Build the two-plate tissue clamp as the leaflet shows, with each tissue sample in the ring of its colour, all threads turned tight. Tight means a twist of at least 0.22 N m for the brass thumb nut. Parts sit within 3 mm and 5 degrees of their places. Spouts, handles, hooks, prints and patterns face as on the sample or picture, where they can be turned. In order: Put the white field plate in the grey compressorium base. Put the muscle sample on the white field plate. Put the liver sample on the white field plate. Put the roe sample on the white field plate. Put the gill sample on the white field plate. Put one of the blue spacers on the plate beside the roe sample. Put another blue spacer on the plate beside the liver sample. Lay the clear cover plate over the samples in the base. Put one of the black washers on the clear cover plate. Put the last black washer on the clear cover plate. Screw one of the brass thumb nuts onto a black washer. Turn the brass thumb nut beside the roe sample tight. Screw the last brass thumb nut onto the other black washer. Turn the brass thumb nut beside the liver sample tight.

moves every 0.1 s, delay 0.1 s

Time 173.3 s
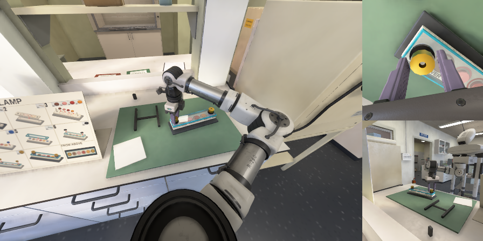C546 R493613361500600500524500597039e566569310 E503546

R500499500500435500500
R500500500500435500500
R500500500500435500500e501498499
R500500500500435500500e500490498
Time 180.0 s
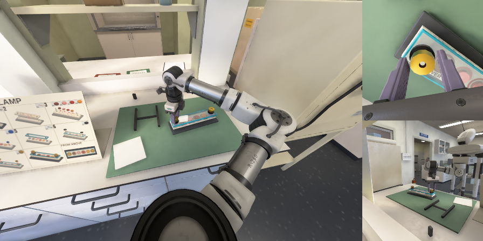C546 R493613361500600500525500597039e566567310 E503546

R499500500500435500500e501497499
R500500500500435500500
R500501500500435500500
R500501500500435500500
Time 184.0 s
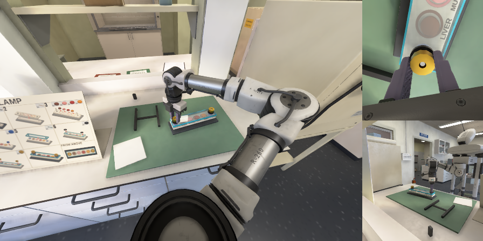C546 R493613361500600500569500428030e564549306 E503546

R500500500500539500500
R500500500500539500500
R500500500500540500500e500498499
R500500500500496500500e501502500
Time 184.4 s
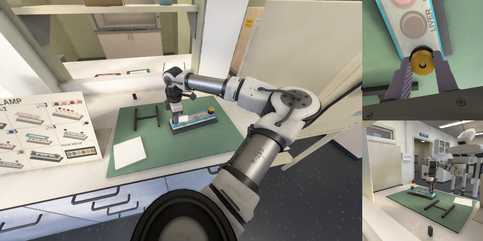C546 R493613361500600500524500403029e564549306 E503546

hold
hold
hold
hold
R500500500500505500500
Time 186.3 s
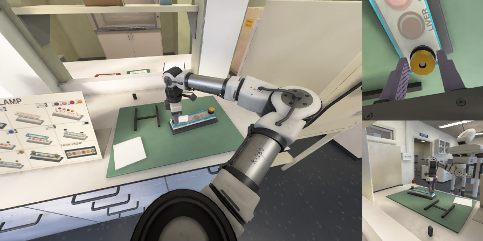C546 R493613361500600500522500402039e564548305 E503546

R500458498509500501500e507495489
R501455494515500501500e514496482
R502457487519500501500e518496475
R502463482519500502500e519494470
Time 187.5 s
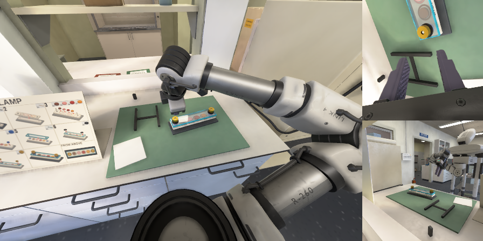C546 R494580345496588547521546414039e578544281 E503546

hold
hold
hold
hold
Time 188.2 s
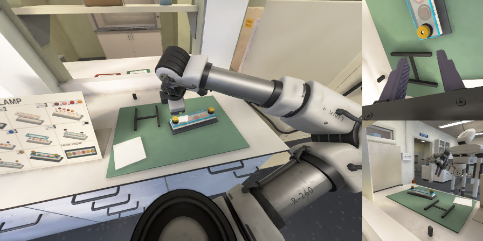C546 R494580345496588546522546414039e578544281 E503546

done
